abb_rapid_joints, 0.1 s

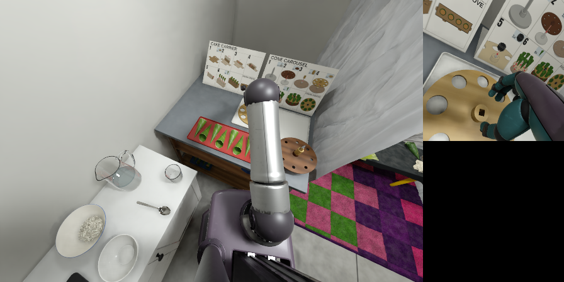R joints -12 60 -20 69 -12 22 49, 745 -39 66, 1 -1 -100, 85 -53 1, 46, tips 15 16 124, 24 77 125, 6 77 125, -10 40 66, -22 39 59. Torso joints 708. Base. Head 8 58. Camera 12 164 759, 52 7 -85, 14 -99 0
MoveAbsJ [-12.2,60.4,-20.5,68.9,-12.3,22.1,48.6], vmax, fine, tool0;
g_MoveTo 46.1;
Set_thumb [14.5,16.0,124.2];
Set_index [23.9,77.3,125.4];
Set_middle [5.8,77.0,125.4];
Set_ring [-9.8,40.3,65.6];
Set_little [-21.6,39.3,59.3];
Set_torso [708.5];
Set_base [0.0,0.0,0.0];
Set_head [8.1,58.0];

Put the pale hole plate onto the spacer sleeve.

MoveAbsJ [-12.2,62.4,-20.7,68.2,-12.1,21.4,49.1], vmax, fine, tool0;
Set_thumb [14.6,15.8,124.2];
Set_index [23.9,77.4,125.4];
Set_middle [5.8,77.1,125.4];
Set_ring [-9.9,40.3,65.7];
Set_little [-21.3,39.3,59.1];
Set_base [0.0,-0.1,0.0];
